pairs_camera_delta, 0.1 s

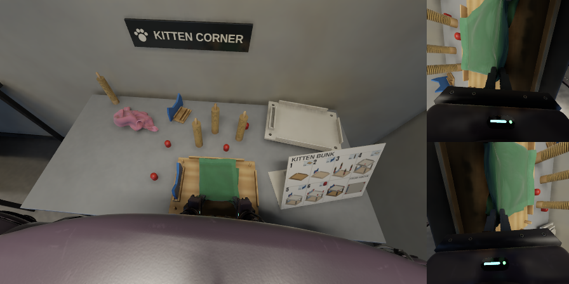R 100 268 796, -22 -20 95, 4 -98 -20, 9. L -48 262 799, 28 -18 94, -5 98 20, 8. Base. Camera 878, 0 -52 -85

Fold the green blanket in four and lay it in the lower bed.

R: position x=-1 y=+13 z=+0 rotation rx=+1.0 ry=+0.0 rz=+0.0 grip=-2 | L: position x=-1 y=+12 z=+0 rotation rx=+1.0 ry=+0.0 rz=+0.0 grip=-2 | base forward=+0 left=+0 turn_left=+0.0
